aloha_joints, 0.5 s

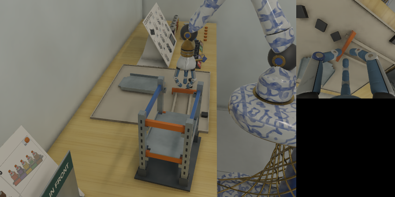R joints 30 27 16 122 -13 32 -94, 430 -108 78, 1 0 -100, 2 100 0, 24, tips 0 -20 146, 17 10 147, -17 10 146. Torso joints 589. Base. Camera 367 1050 749, 17 -82 -55, -98 -20 0
[0.522, 0.473, 0.273, 2.126, -0.226, 0.562, -1.641, 0.17, 0.000, -0.020, 0.146, 0.017, 0.010, 0.147, -0.017, 0.010, 0.146, 0.589, 0.000, 0.000, 0.000]

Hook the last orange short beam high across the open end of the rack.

[0.505, 0.514, 0.256, 2.134, -0.251, 0.514, -1.626, 0.17, 0.000, -0.019, 0.146, 0.018, 0.010, 0.147, -0.017, 0.010, 0.146, 0.589, 0.000, 0.000, 0.000]
